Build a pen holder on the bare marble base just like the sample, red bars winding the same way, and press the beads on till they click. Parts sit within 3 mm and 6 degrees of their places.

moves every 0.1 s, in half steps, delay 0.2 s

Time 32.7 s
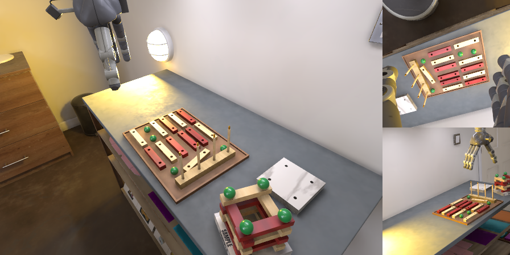C537 R450551387500600500475500597152t500408676i530590678m500590678r470590678e419436306

hold
B505500498
B518500495
B534500490
B545499487
B546499486
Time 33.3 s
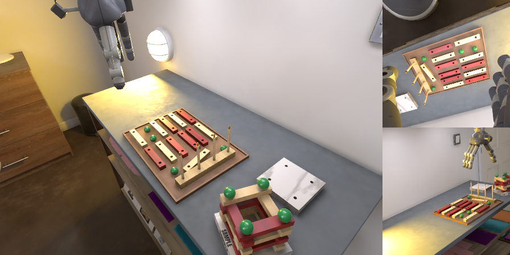C537 R459551388501600500476500597152t500408676i530590678m500590678r470590678e427436307

B539500489
B526500493
hold
hold
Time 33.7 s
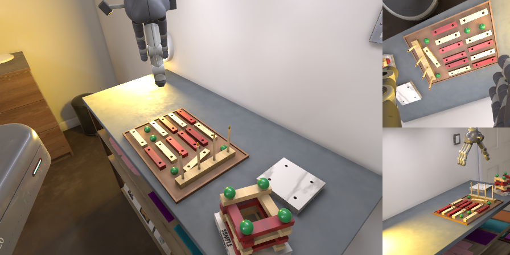C537 R480552389500600500480500598152t500408676i530590678m500590678r470590678e444436309

hold
hold
hold
hold
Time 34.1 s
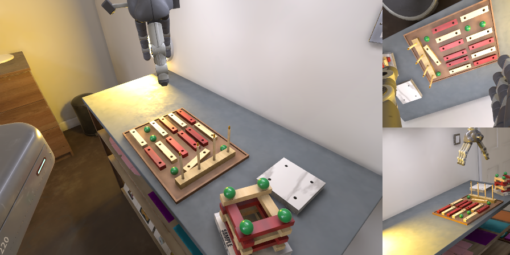C537 R480551389500600500480500598152t500408676i530590678m500590678r470590678e445436309

hold
hold
hold
R501502497t500505500i500494500m500494500r500494500
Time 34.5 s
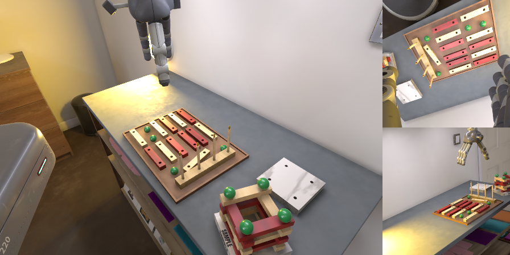C537 R480551389500600500480500598152t500408676i530590678m500590678r470590678e445436309

R500506494500498500500t500512500i500488500m500488500r500488500
R503510490502496499500i500489500m500489500r500489500
R504512488502496499500t500509499i500490499m500490499r500490499
R504516482503494501500t500507499i500490499m500490499r500490499
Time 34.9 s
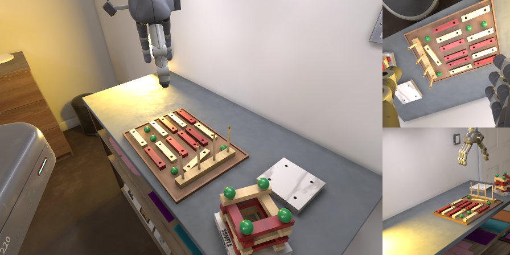C537 R480553388500600500478500598138t500418677i530579679m500579679r470579679e445436309

R505522477503492501500t500507500i500489500m500489500r500489500
R506526475503492501500t500507500i500488500m500488500r500488500
R508528474503490501500t500507500i500488500m500488500r500488500
R508528474503490501500t500508500i500488500m500488500r500488500
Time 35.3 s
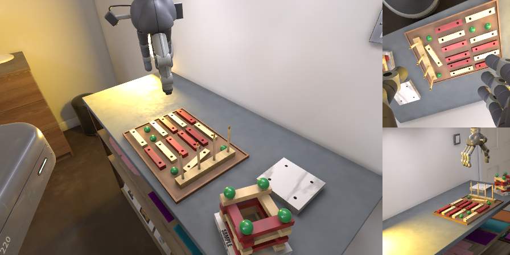C537 R481558383499600502473498596117t500426676i530566678m500566678r470566678e445435307

R507528472502490499500t500509499i500488500m500488500r500488500
R506528470502490499500t500509499i500488500m500488500r500488500
R507528472503490501500t500510500i500488500m500488500r500488500
R507528472503490501500t500511500i500488500m500488500r500488500
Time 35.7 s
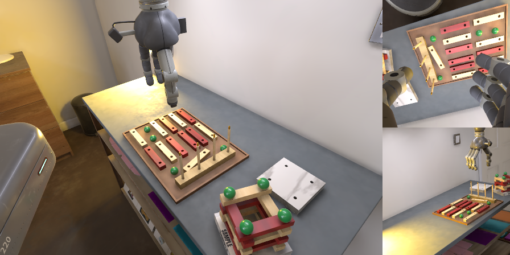C537 R483564377499600504466496594092t500435676i530551678m500551678r470551678e446435305

R509528471503490501500t500511500i500488500m500488500r500488500
R507528472503490501500t500511500i500488500m500488500r500488500
R506528470503492501500t500512500i500488500m500488500r500488500
R507528472503492501500t500512500i500488500m500488500r500488500
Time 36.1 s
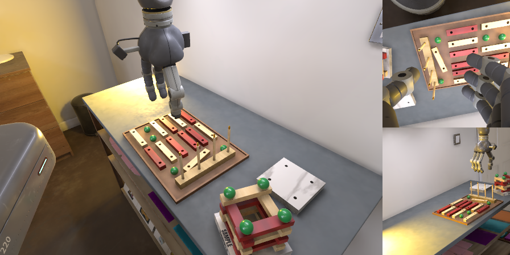C537 R485570371497600506458494591066t500447676i530536678m500536678r470536678e449436304

R507528472503490501500t500512500i500488500m500488500r500488500
R507530472502490499500t500512500i500495500m500495500r500495500
R507530472502490499500t500512500i500495500m500495500r500495500
R507528472503490501500t500512500i500496500m500496500r500496500
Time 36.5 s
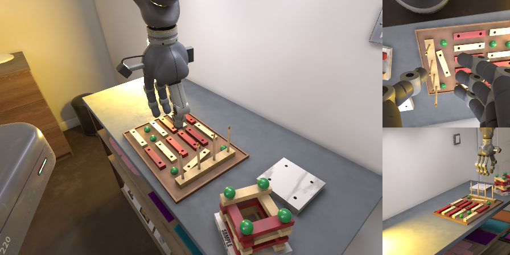C537 R486577365496600507452492587039t500461676i530523678m500523678r470523678e452437303

R507528472503490501500t500512500
R508526474503492501500t500503499
R507522476501492502500t500510496i500494498m500494498r500494498
R504518482501492502500t500503500i500499500m500499500r500499500
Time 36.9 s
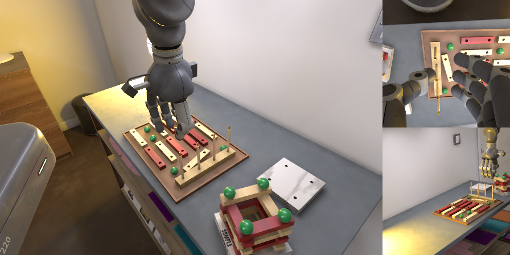C537 R488583359494599509446490583024t500473676i530520678m500520678r470520678e456438301

R504516486t500510497i500495498m500495498r500495498
R503510490502498499500t500499502i500503501m500503501r500503501
R502506493502498499500t500502500i500499500m500499500r500499500
R501502496500498500500t500509497i500496499m500496499r500496499
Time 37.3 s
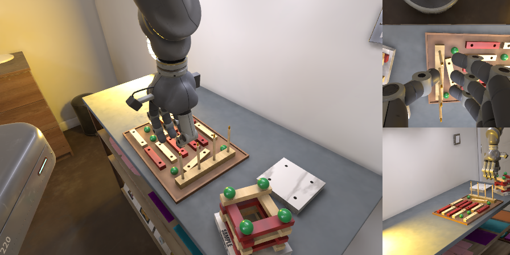C537 R489587356493599509443488581014t500479674i530516677m500516677r470516677e459439300

Rt500500501i500502501m500502501r500502501
R500500500
hold
Ri500502500m500502500r500502500
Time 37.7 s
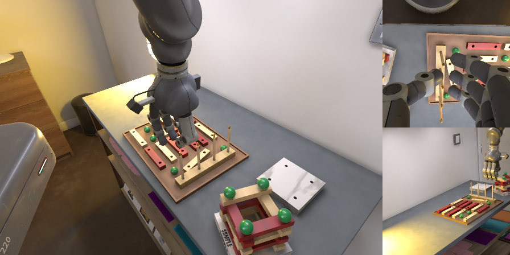C537 R489587355493599509442488581014t500481675i530517678m500517678r470517678e460439300

hold
R500502500
R504512501
R507526502
R505546502
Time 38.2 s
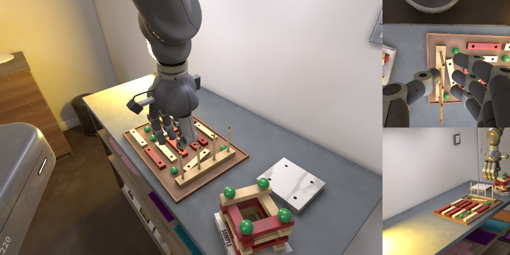C537 R489588355493599509442488581017t500479676i530519678m500519678r470519678e461440301

R503560501
R502566499
R502564499
R500550500
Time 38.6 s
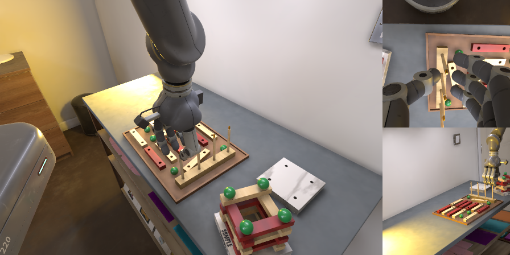C537 R490600356493599509442488581018t500479676i530519678m500519678r470519678e470446306

R500534500
R498514501
R499504498
hold
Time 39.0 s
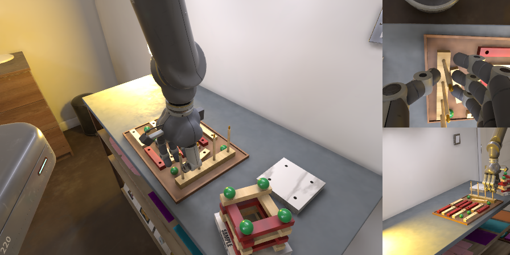C537 R490608356493599509442488581018t500479676i530519678m500519678r470519678e475451310

hold
Rt500504500i500496500m500496500r500496500
Ri500495500m500495500r500495500
Rt500505500i500495500m500495500r500495500
Rt500505500i500495500m500495500r500495500
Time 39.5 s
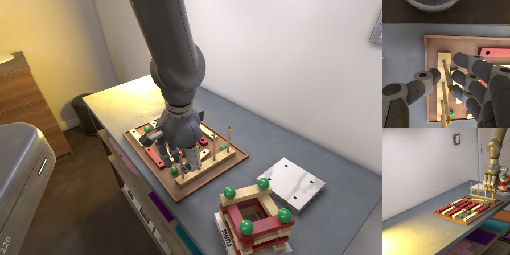C537 R490609356493599509442488581014t500480676i530518678m500518678r470518678e474451310

Rt500504500i500495500m500495500r500495500
Rt500505500i500495500m500495500r500495500
Rt500499500i500495500m500500499r500495500
Rt500501499i500500499m500498499r500500499
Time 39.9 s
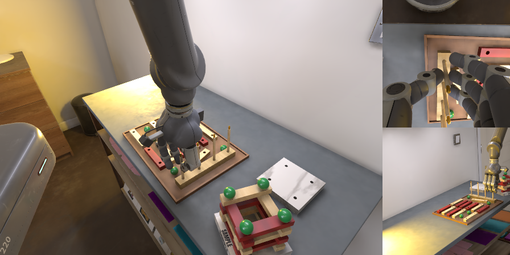C537 R490608356493599509442488581005t500484676i530512678m500513679r470512678e474451310

R500500500t500504498i500500499m500496498r500500499
Rt500508497i500499499m500495498r500499499
R500496500t500508497i500498499m500494498r500498499
R500482500
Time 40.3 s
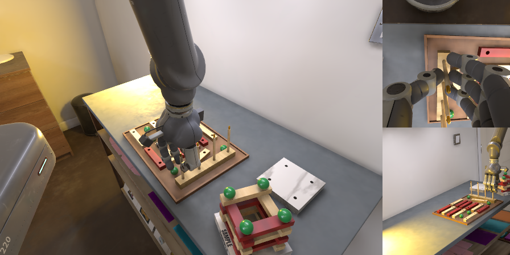C537 R490608356493599509442488581005t500485676i530509677m500513678r470509677e474451310

R500466500
R504454501t500505498m500493498
R511448500
R530450502
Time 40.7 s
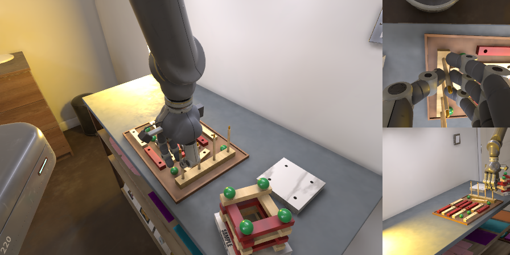C537 R490603356493599509442488581004t500487675i530508676m500514678r470508676e471447307

R551456507
R575466509500498500500
R593476510
R601484511
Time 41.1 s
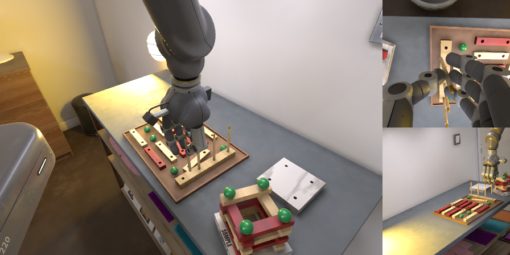C537 R499593357494599510442489580004t500487675i530508676m500514679r470508676e469445302

R601492511e541532507
R602498513
R600500513
R601504511499498498500
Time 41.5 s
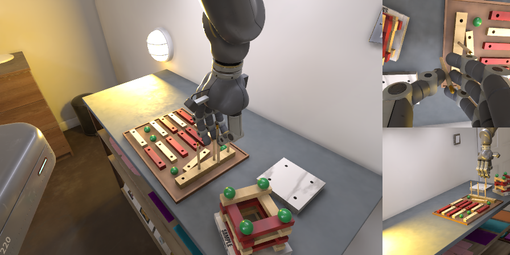C537 R521590359493599509441488580004t500487675i530508676m500514679r470508676e479452302

R603508510
R602510513
R601514511
R597518510
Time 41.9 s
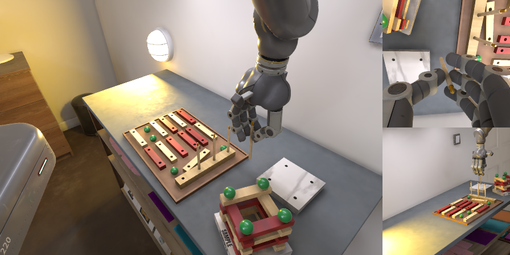C537 R543591362493599509440489580004t500487675i530508676m500514679r470508676e490464305

R593522510
R571524509
R542524506
R518512504501498497500
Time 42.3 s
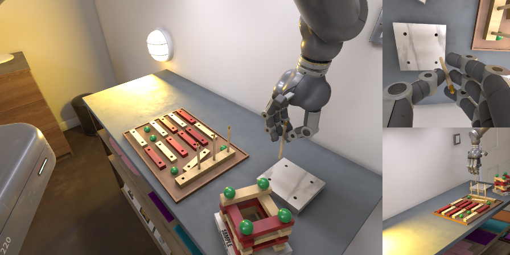C537 R564595364493599509441489580004t500487675i530508676m500514679r470508676e500479308

R504502501
Rm500492497
R500500500
hold
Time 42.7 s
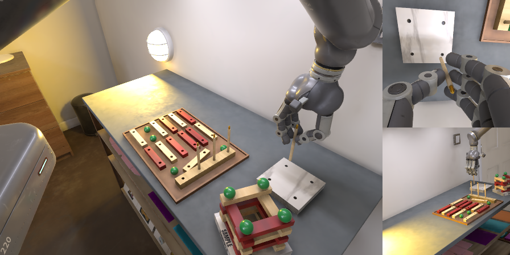C537 R568597365493599509440489579004t500487675i530508676m500514679r470508676e501482309

hold
R500516500503500503500
R500530500509500507500
R501534497
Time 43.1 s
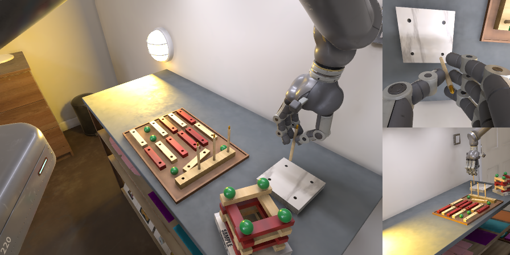C537 R568599365493599510440488579004t500487675i530508676m500514679r470508676e502483308

R501524497503500503500
R498516501503500501500
R498512501
R500506500
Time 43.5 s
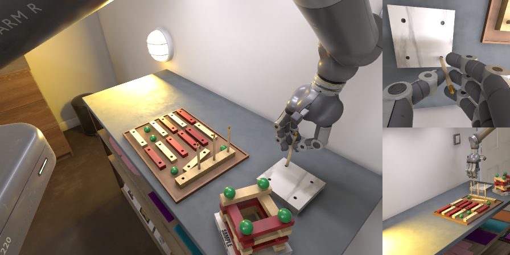C537 R568604365489599513440483578004t500487675i530508676m500514679r470508676e505487307

hold
R500500500
hold
hold
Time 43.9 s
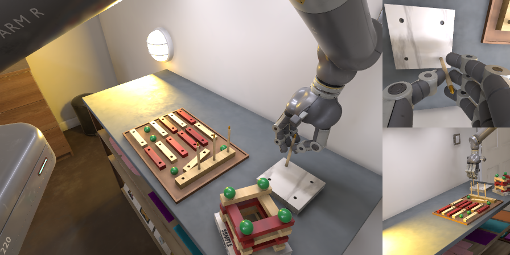C537 R568605365489598514440483578004t500487675i530508676m500514679r470508676e505488307

R500506500
R500514500
R500516500
R500512500
R500506500
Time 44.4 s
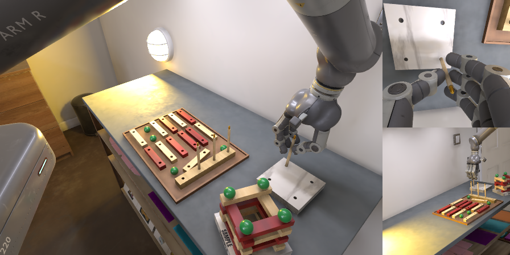C537 R568607365489598514440483578004t500487675i530508676m500514679r470508676e505489307

hold
hold
Rt500503499m500493497
Rt500501500m500498499
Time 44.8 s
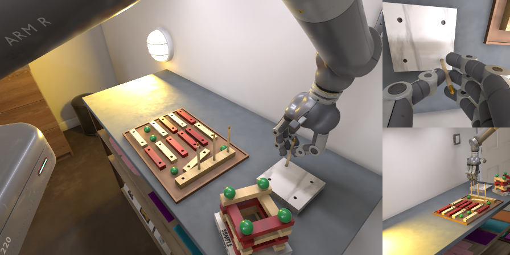C537 R568609365489598514440483578004t500487675i530508676m500514679r470508676e506490307

Rt500499500i500501500m500501500r500501500
Rt500498500i500503500m500502500r500503500
Rt500497500i500504500m500503500r500504500
Rt500496500i500505500m500504500r500505500
Rt500494500i500508501m500504500r500508501
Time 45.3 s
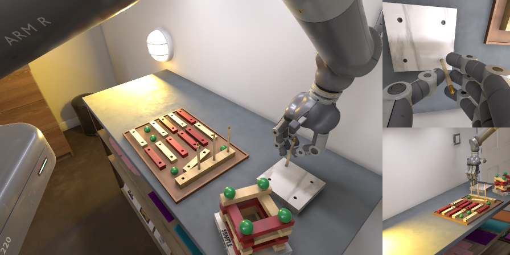C537 R568609365489598514440483578007t500485676i530509676m500516679r470509676e506490307

Ri500507501r500507501
Ri500505501m500501499r500505501
Ri500503501r500503501
R500498500
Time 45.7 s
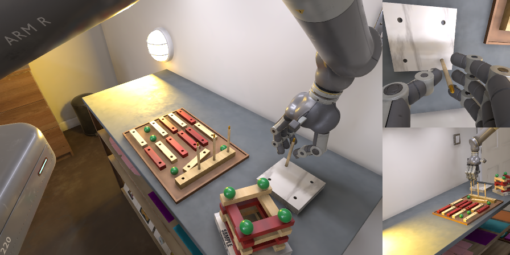C537 R568609365489598514440483578017t500480676i530517677m500519679r470517677e506490307

R500484500
R500466500
R497440499
R496424499
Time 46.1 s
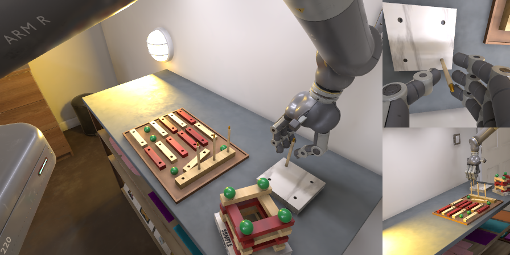C537 R568606365490598514440483578017t500479676i530519678m500519678r470519678e505488307

R483432500
R461452499498502501500
R434468500
R411478500497500499500
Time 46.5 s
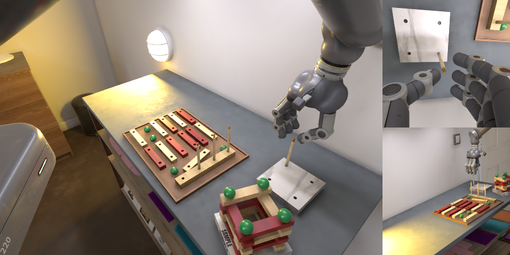C537 R565592365490599514440483578017t500479676i530519678m500519678r470519678e500477305

R398490500497500499500
R396496501497502499500
R396500501
R396502499498500501500
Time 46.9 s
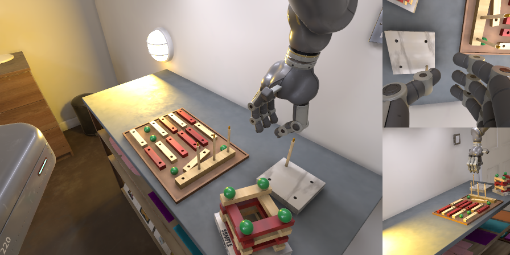C537 R546588365492599512441485579017t500479676i530519678m500519678r470519678e489462303

R396506499496500501500
R398508500496500499500
R400508499
R403508500498500501500
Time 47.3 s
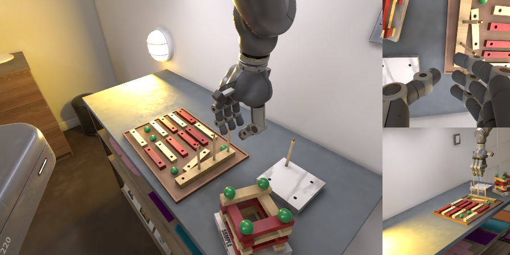C537 R523589364492599511441487580017t500479676i530519678m500519678r470519678e478452304

R423508499498502501500
R449506499
R475504500
R494500500500500500500
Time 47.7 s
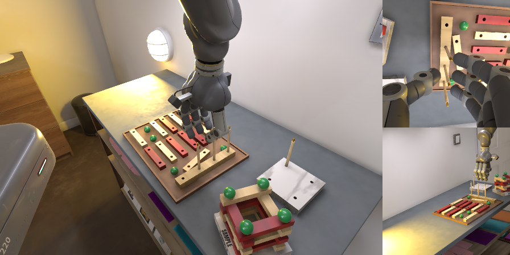C537 R504591364494599509442489581017t500479676i530519678m500519678r470519678e471447305

hold
hold
R502518499e508508512
R502536499
